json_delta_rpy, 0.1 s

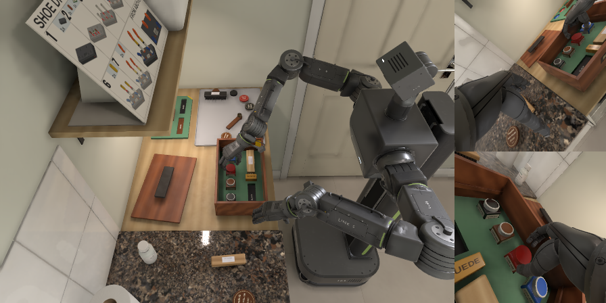R 602 -14 71, 8 4 -100, 90 43 9, 46, tips 12 10 105, 20 69 105, 6 68 105, -8 34 53, -19 34 48. L 468 285 191, 0 0 -100, -97 25 0, 81, tips 13 10 103, 18 -89 104, 3 -90 105, -11 -90 102, -24 -88 86. Base. Camera 576 732 1088, 3 -63 -78, -100 -1 -3

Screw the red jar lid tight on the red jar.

{"right": {"position": {"x": 0.7, "y": 0.0, "z": -2.5}, "rotation": {"roll": -0.5, "pitch": 0.4, "yaw": 6.8}, "ring": {"ring_x": 0.1, "ring_y": -0.2, "ring_z": 1.0}}}
